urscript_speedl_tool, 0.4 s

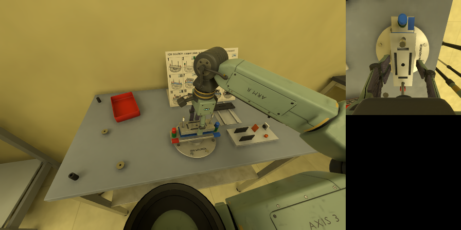R 98 373 313, 0 100 -1, 16 -1 -99, 64. Base. Head 2 45. Camera 1329, 0 71 70, 100 0 0

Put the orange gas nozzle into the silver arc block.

speedl(in_tool([0.027, 0.005, -0.160, 0.00, 0.00, 0.03]), a=5)
rq_move(204)
set_base([0.000, 0.000, 0.000])
set_head([0.00, 0.00])
